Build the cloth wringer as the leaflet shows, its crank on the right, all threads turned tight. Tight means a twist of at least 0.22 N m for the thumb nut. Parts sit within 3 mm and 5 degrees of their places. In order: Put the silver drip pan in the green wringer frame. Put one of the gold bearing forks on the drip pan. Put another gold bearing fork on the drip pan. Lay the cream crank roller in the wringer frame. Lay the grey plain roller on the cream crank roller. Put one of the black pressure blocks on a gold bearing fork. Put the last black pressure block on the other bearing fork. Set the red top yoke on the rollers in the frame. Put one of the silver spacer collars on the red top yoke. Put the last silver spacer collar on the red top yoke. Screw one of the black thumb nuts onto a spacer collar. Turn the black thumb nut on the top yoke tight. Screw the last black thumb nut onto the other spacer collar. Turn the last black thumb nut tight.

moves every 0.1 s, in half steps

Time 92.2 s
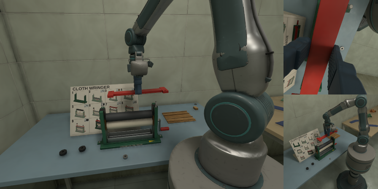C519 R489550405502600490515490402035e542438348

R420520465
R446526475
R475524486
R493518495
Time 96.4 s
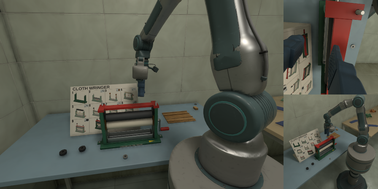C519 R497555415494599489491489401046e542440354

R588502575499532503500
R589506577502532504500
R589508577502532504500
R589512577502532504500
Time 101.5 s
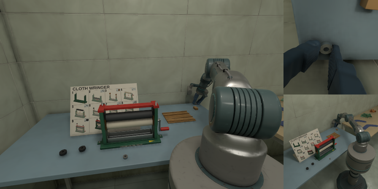C519 R613615526483594529402482503019e593523422

R496498497500500500496
hold
hold
R498474496
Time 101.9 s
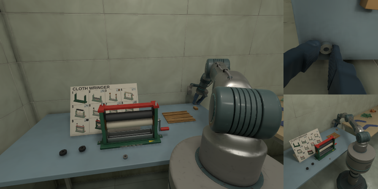C519 R613615526483594528402482503019e593523422

R494448494502498499500
R481426476502490499500
R458428452500482500500
R441436432498476501500
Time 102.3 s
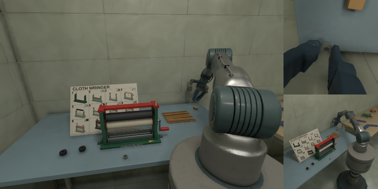C519 R609604521482594528402482497019e591507419

R428448421498474501500
R423454414498472501500
R422456413498472501500
R423456412496472502500
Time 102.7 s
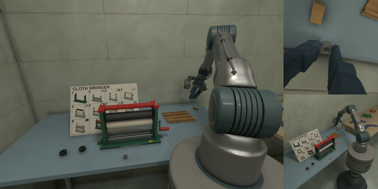C519 R595595505477594525404482478019e585485411

R424458413496472502500
R424458413496472502500
R424458413498472501500
R423458414498472501500
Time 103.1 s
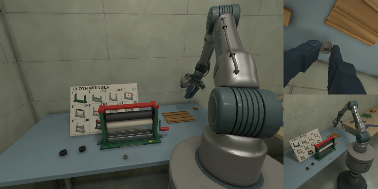C519 R580587487472594519410482461019e578469401

R424458413498472501500
R424458413496472502500
R424458413496472502500
R423458414497472499500
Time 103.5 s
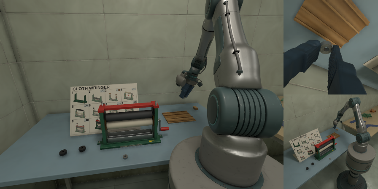C519 R565579470469594513419481444019e571457390

R424458413497472499500
R424456413498472501500
R424458413496472502500
R424458413498472501500
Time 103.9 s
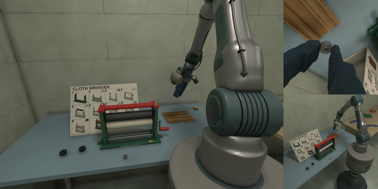C519 R549571452468594506431481430019e563447377

R426458413498472501500
R426456413498472501500
R427458414496472502500
R425458415496472502500
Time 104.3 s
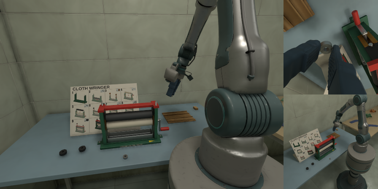C519 R534563434468595500446481418019e558441362

R425458415498472501500
R426456413498472501500
R426458413498472501500
R427462414496472502500
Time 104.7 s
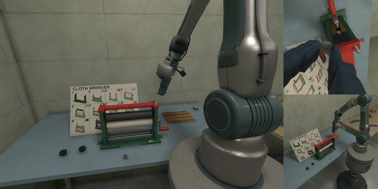C519 R520555417469595493463481409019e555437347

R430468420496474502500
R445488436498478501500
R463508456498484501500
R482520478
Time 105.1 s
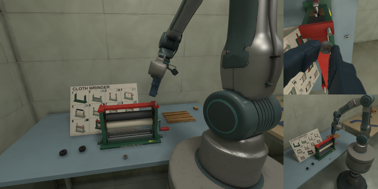C519 R508552403470595488477480405019e554436340

R494518492
R501510497
hold
hold
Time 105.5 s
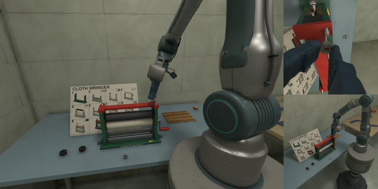C519 R507555403470594486478479405019e553436342

hold
R510500497
R517502493499500503500
R519506492
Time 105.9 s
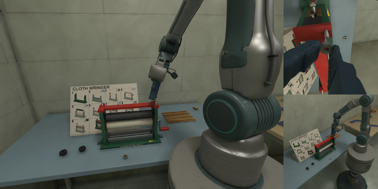C519 R509556402469594486478479405019e554436342

R515508494
R510512497
R504514498
R501518497
